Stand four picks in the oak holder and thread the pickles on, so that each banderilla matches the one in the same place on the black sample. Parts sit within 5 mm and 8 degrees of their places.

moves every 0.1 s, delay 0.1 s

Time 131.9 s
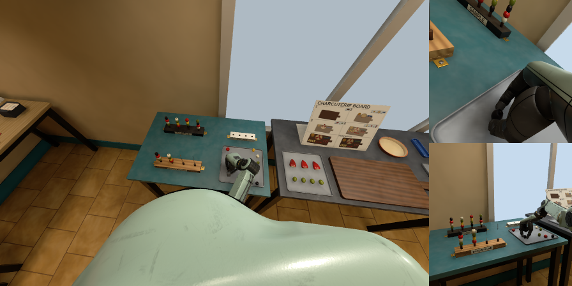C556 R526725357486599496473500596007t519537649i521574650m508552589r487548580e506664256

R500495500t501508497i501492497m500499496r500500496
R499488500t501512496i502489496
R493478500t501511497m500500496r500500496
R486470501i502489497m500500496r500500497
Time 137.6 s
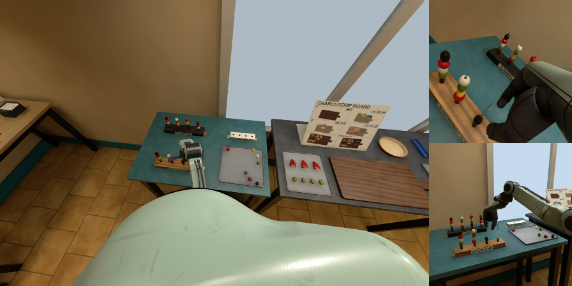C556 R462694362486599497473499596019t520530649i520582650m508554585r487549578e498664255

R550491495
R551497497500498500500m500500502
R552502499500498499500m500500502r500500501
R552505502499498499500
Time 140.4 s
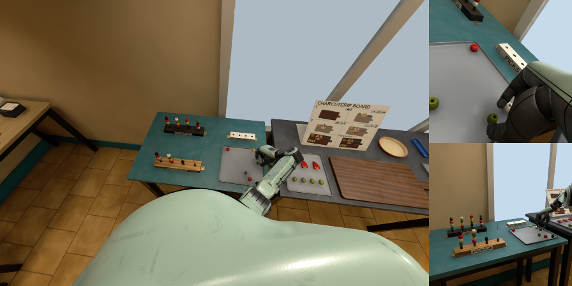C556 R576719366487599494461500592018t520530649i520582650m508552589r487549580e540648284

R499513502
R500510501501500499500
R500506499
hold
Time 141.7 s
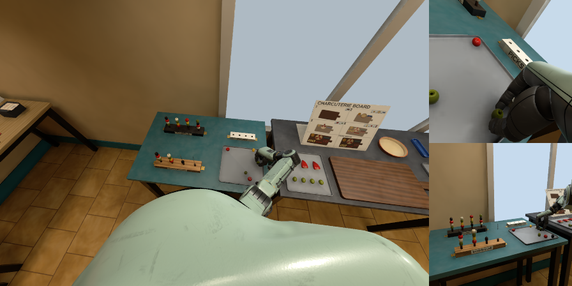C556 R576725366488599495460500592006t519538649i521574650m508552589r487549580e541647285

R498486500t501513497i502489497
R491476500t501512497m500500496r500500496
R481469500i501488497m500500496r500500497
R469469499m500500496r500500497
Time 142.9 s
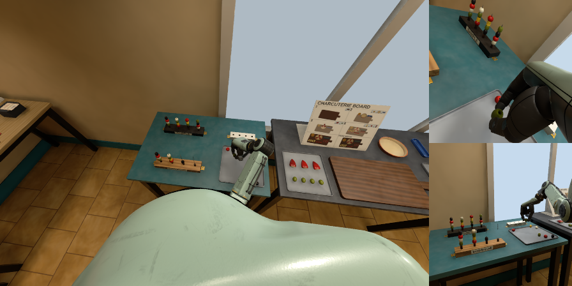C556 R532697365489599495460500592004t520540648i521573650m508553577r486550569e515660270

R447486499
R447486499
R447486499
R447487499
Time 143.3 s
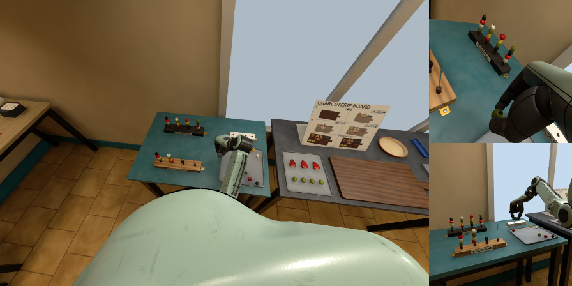C556 R508691365489599495460500592005t520540648i521573650m508554576r486552568e507662265

R447487499
R447488499
R447489499
R447491499
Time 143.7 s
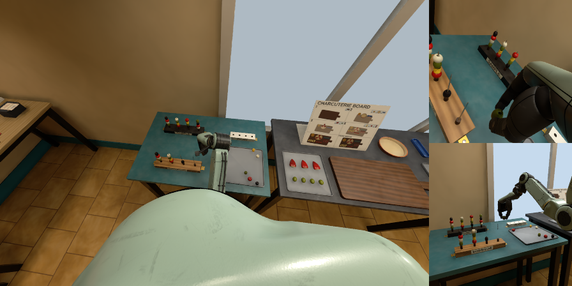C556 R484685364489599495460500592005t520540648i521573650m508554576r486552568e502663263

R447493499500500501500
R453499499
R462504499
R475506499
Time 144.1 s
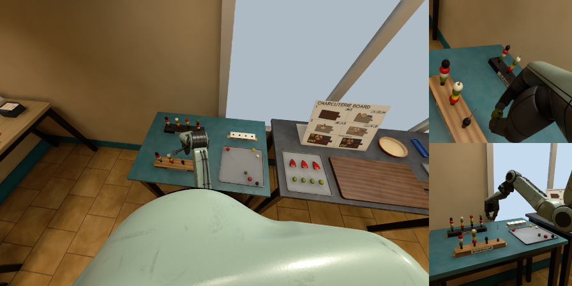C556 R462683364488599494460501592005t520540648i521573650m508554576r486552568e497663264

R485506499
R493504500
hold
hold
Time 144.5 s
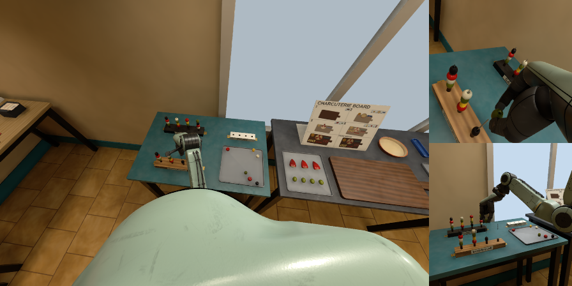C556 R456685364488599495460500592005t520540648i521573650m508554576r486552568e496663264

R499502498
R496504496
R496504496
R498504498
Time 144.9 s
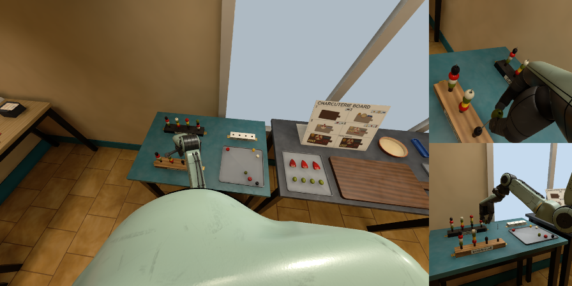C556 R455686363488599495460500592005t520540648i521573650m508554576r486552568e496663263

R499507500
R500510500
R500513500
R500516500
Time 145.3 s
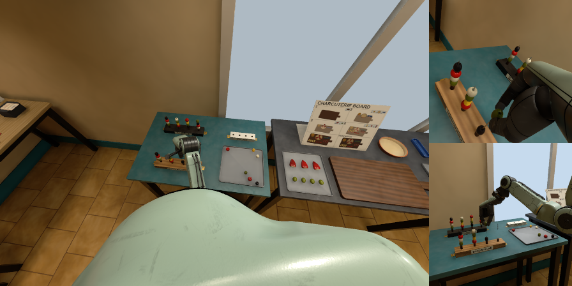C556 R454690362488599495460500592005t520540648i521573650m508554576r486552568e496663261

R500523499
R500528499
R500527500
R500522500
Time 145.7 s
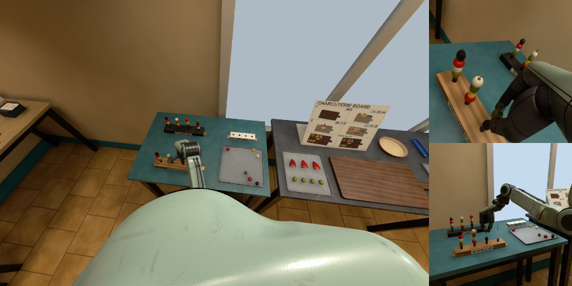C556 R454701362488599494460500592005t520540648i521573650m508554576r486552568e497664258

R501516500
R501509500
R500503500
hold
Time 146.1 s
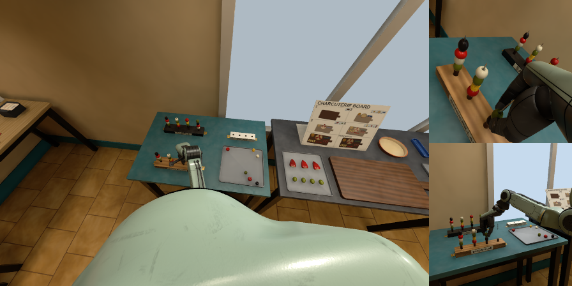C556 R455707362488599494460500592005t520540648i521573650m508554576r486552568e497664257

R500500500
hold
Rt501509498i502491497
R500501500t500503499i500497499
Rt500499500i500501500
hold
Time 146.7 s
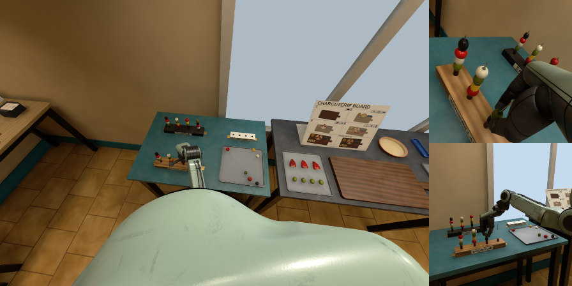C556 R455707362488599495460500592006t519539649i521573650m508554576r486552568e497664257

Rt500499500i500501500
Ri500501500
R500499500t500497500i499503500
R500494500t500493500i499507500m500499503r500498503
R501486500t500493500i499507500m500497505r500499506
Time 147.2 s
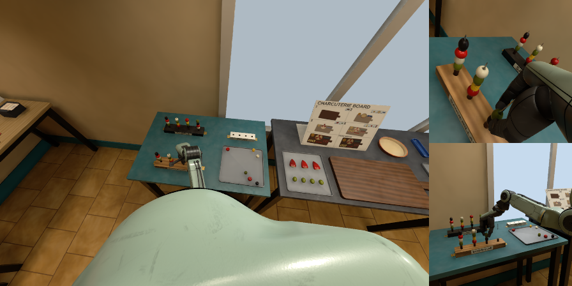C556 R455707362488599495460500592009t519537649i521576650m508554576r486552568e497664257

R506474500m500499508r500499506
R513465499500501500500m500500505r500499507
R527465499499502500500m500500504r500499505
R540470499499503500500t500499500m500500503r500498505
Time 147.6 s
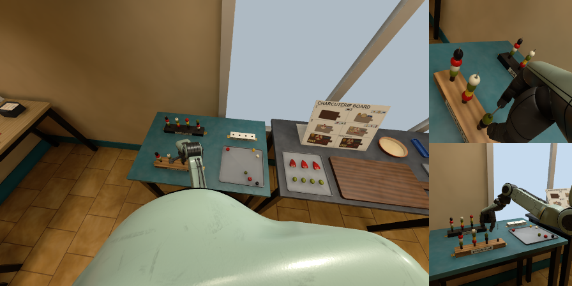C556 R457696362488599495461499592018t519530649i520583650m508552583r486550575e497664258

R549479500500505500500
R553488502499506500500m500500503
R554497503499506500500
R554503505499506499500m499500503
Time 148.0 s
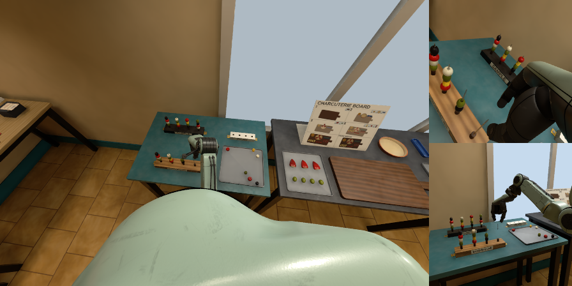C556 R478687362486599496468499595019t519530649i520583650m508552586r486548579e500664258

R555508507499506499500m499501502
R554510508500506499500
R554511508500506499500m500501501
R553511508500506499500
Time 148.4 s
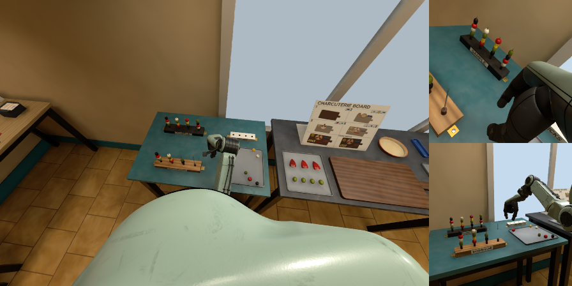C556 R502689365486599497476500597019t519530649i520583650m508552589r486548579e503663260

R553511509500506499500
R553510509500506499500
R553510509500506499500
R552511509500506499500
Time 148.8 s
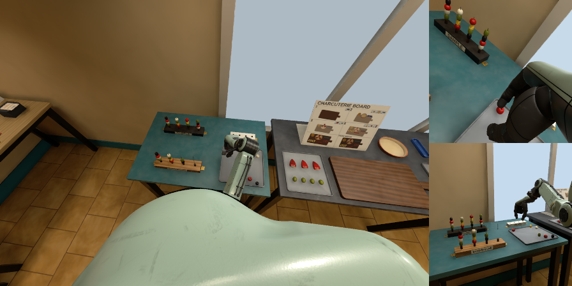C556 R526694369486599498485500599019t519530649i520583650m508552589r486548579e509662266

R552513509500506499500
R553514509500506499500
R552515509500506499500
R550517509501506499500
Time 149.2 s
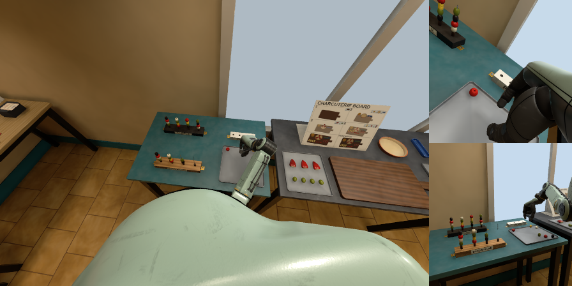C556 R549700373485599498494501600019t519530649i520583650m508552589r486548579e518659273

R548521509501506499500
R545524508500505499500
R535526507
R523526505
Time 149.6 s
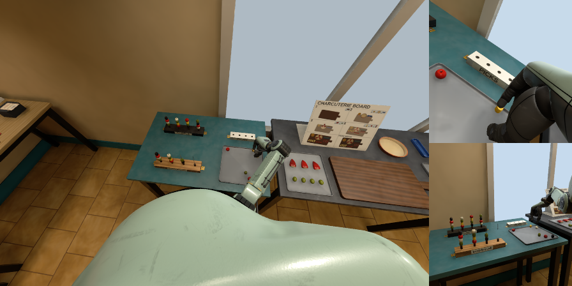C556 R571709377485599500502501600019t519530649i520583650m508552589r486548579e529654280

R512521502501501498500
R504513501
R500506500
hold
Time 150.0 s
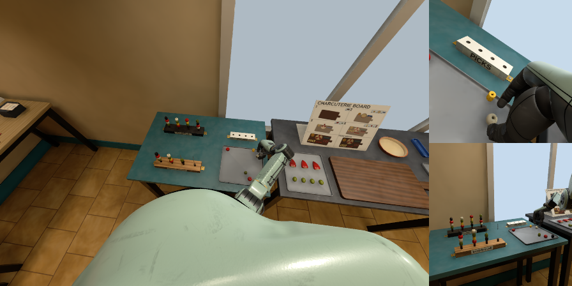C556 R577718378486599500503500600019t519530649i520583650m508552589r486548579e533651283

R499501500
hold
hold
hold
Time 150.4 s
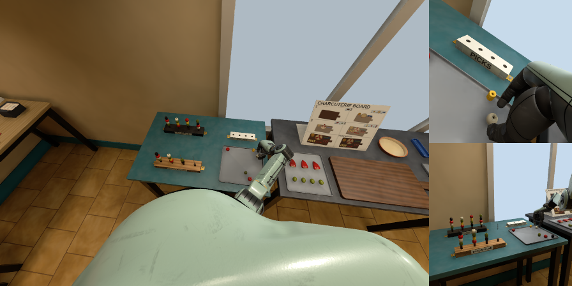C556 R577719378486599501503500600019t519530649i520583650m508552589r486548579e533651283

R500506501
R500513502
R500514502
R500511501
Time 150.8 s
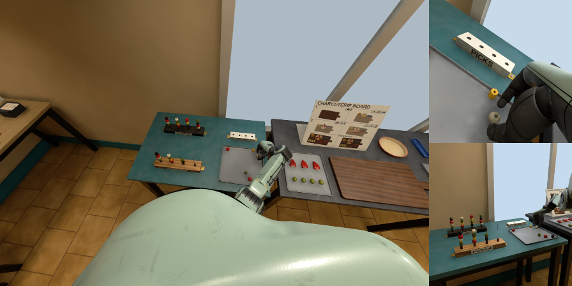C556 R577722379486599500503500600019t519530649i520583650m508552589r486548579e534650284

R500505500500500500500
hold
hold
hold
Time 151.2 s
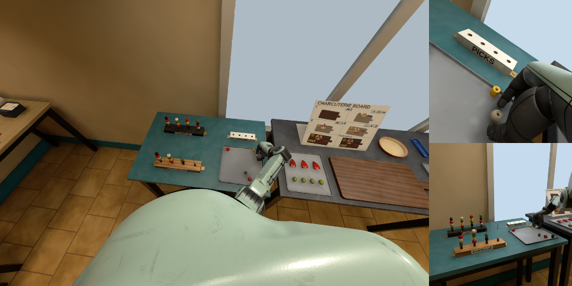C556 R577724379486599500503500600019t519530649i520583650m508552589r486548579e534650285

R500501500t500502500i500497500
Rt500505500i500493500
R500501500t500508500i501490500
Rt500510500
